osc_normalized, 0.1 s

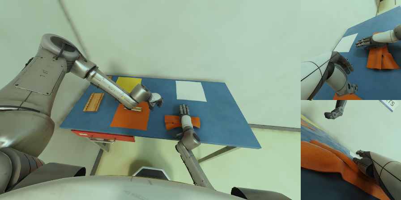R 536 -185 100, 52 0 -86, 86 0 52, 40, tips 30 104 102, 29 155 104, 5 165 110, -19 157 105. L 542 13 221, -1 1 -100, -72 70 2, 40, tips 14 -23 134, 25 -79 135, 6 -79 135, -11 -79 132. Base. Head 6 50. Camera 131 8 795, 64 7 -77, 11 -99 0

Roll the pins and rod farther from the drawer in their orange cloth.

[0.030, 0.002, -0.002, 0.000, 0.000, 0.000, 0.18, 0.000, 0.000, 0.000, 0.000, 0.000, 0.000, 0.000, 0.000, 0.000, 0.000, 0.000, 0.000, 0.000, 0.000, 0.000, 0.000, 0.000, 0.000, 0.23, 0.000, 0.000, 0.000, 0.000, 0.000, 0.000, 0.000, 0.000, 0.000, 0.000, 0.000, 0.000, 0.000, 0.000, 0.000, 0.000, 0.000]
